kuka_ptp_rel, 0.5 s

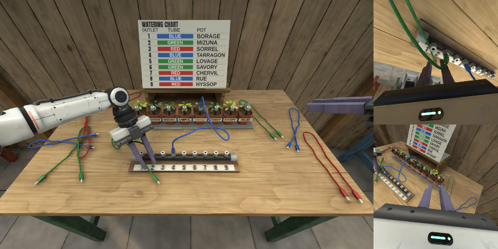R joints 42 98 -46 110 123 -33 -35, 515 -380 286, 70 45 -56, 54 -84 0, 24. L joints 76 33 -92 73 108 -83 76, 456 143 62, -35 -29 -89, 64 -77 0, 28. Torso joints 403. Base. Head 0 45. Camera 151 0 574, 70 0 -71, 0 -100 0

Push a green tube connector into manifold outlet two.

R: PTP_REL {A1 0.05, A2 0.02, A3 -0.17, A4 -0.14, A5 0.33, A6 0.02, A7 -0.37}
L: PTP_REL {A1 1.42, A2 2.33, A3 -2.69, A4 11.78, A5 -7.31, A6 5.81, A7 13.02}
L: GRIP(27.5)
